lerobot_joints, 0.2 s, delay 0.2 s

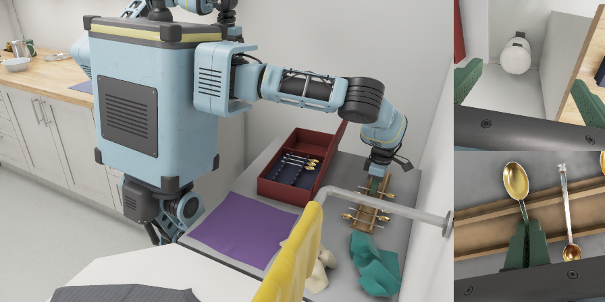R joints 91 80 -122 78 98 -50 -97, 328 -621 20, 0 0 -100, -100 -5 0, 3. L joints 127 15 -96 101 -64 86 -96, 365 4 386, 0 0 -100, 0 100 0, 110. Torso joints 510. Base. Camera -740 -751 750, 71 49 -50, 56 -83 -2
{"right_j1.pos": 90.7, "right_j2.pos": 79.7, "right_j3.pos": -122.2, "right_j4.pos": 78.3, "right_j5.pos": 97.7, "right_j6.pos": -49.8, "right_j7.pos": -96.6, "right_grip.pos": 3, "left_j1.pos": 126.6, "left_j2.pos": 14.6, "left_j3.pos": -95.9, "left_j4.pos": 100.8, "left_j5.pos": -64.0, "left_j6.pos": 86.5, "left_j7.pos": -95.9, "left_grip.pos": 100, "t1.pos": 509.7, "forward.pos": 0.0, "left.pos": 0.0, "turn_left.pos": 0.0}

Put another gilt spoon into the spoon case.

{"right_j1.pos": 92.9, "right_j2.pos": 81.9, "right_j3.pos": -120.7, "right_j4.pos": 80.7, "right_j5.pos": 95.6, "right_j6.pos": -53.1, "right_j7.pos": -95.7, "right_grip.pos": 3, "left_j1.pos": 126.6, "left_j2.pos": 14.6, "left_j3.pos": -95.9, "left_j4.pos": 100.9, "left_j5.pos": -64.0, "left_j6.pos": 86.5, "left_j7.pos": -95.9, "left_grip.pos": 100, "t1.pos": 509.8, "forward.pos": 0.0, "left.pos": 0.0, "turn_left.pos": 0.0}
